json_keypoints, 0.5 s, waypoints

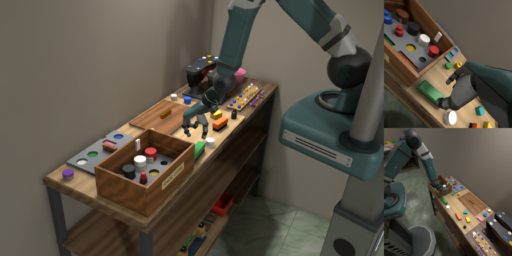R 478 129 111, -11 -8 -99, 94 32 -13, 26, tips 15 18 124, 15 75 125, 6 44 74. Base. Camera -247 961 774, 58 -65 -50, -73 -69 4
{"arm": {"points": [491.6, 138.1, 230.3, 456.2, 121.2, 114.6, 499.5, 136.1, 108.4], "thumb": [15.0, 18.2, 124.3], "index": [15.4, 75.3, 125.1], "middle": [6.4, 43.5, 74.2]}, "base": [0.0, 0.0, 0.000]}

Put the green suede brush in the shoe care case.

{"arm": {"points": [491.3, 134.9, 165.0, 456.0, 117.4, 49.3, 499.6, 132.3, 43.1], "thumb": [15.1, 18.0, 124.3], "index": [15.3, 75.7, 125.1], "middle": [6.4, 43.5, 74.3]}}
